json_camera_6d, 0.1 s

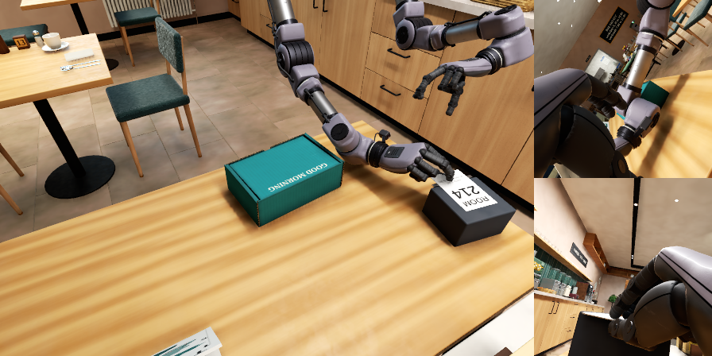R 401 -7 730, 81 58 -8, 11 -29 -95, 4, tips 15 38 125, 21 53 126, 5 61 125, -11 40 66, -27 38 59. L 437 -196 841, -42 87 25, 90 34 28, 90, tips 15 6 124, 25 -99 126, 5 -99 125, -11 -41 66, -27 -38 60. Base. Camera 567, -4 -75 -66
{"right": {"position": [0.401, -0.007, 0.730], "rotation": [0.578, -0.758, 0.303, 0.114, -0.293, -0.949], "gripper": 0.004, "thumb": [0.015, 0.038, 0.125], "index": [0.021, 0.053, 0.126], "middle": [0.005, 0.061, 0.125], "ring": [-0.011, 0.040, 0.066], "little": [-0.027, 0.038, 0.059]}, "left": {"position": [0.437, -0.196, 0.841], "rotation": [-0.156, -0.344, 0.926, 0.896, 0.345, 0.279], "gripper": 0.090, "thumb": [0.015, 0.006, 0.124], "index": [0.025, -0.099, 0.126], "middle": [0.005, -0.099, 0.125], "ring": [-0.011, -0.041, 0.066], "little": [-0.027, -0.038, 0.060]}, "base": [0.000, 0.000, 0.000]}

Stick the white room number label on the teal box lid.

{"right": {"position": [0.401, -0.007, 0.729], "rotation": [0.578, -0.758, 0.303, 0.114, -0.293, -0.949], "gripper": 0.000, "thumb": [0.016, 0.048, 0.123], "index": [0.021, 0.053, 0.125], "middle": [0.005, 0.058, 0.124], "ring": [-0.011, 0.040, 0.064], "little": [-0.027, 0.038, 0.057]}, "left": {"position": [0.437, -0.196, 0.841], "rotation": [-0.156, -0.344, 0.926, 0.896, 0.345, 0.279], "gripper": 0.089, "thumb": [0.015, 0.005, 0.125], "index": [0.025, -0.099, 0.125], "middle": [0.005, -0.099, 0.125], "ring": [-0.011, -0.041, 0.066], "little": [-0.027, -0.038, 0.060]}, "base": [0.000, 0.000, 0.000]}
